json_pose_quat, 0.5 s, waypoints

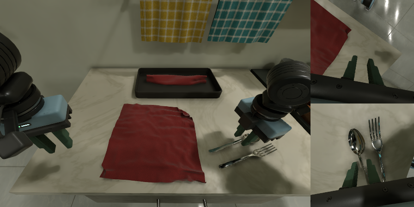R 446 -272 837, 0 -1 -100, -97 -26 1, 22. L 377 222 921, 0 0 -100, -34 94 0, 26. Base. Head 0 45. Camera 227 0 1205, 71 0 -71, 0 -100 0
{"right": {"position": [0.446, -0.272, 0.837], "rotation": [0.005, 0.793, -0.610, 0.000], "gripper": 0.022}, "left": {"position": [0.377, 0.222, 0.921], "rotation": [0.000, -0.173, 0.985, 0.002], "gripper": 0.026}, "base": [0.000, 0.000, 0.000], "head": [0.001, 0.784]}

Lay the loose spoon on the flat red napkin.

{"right": {"position": [0.447, -0.272, 0.816]}}
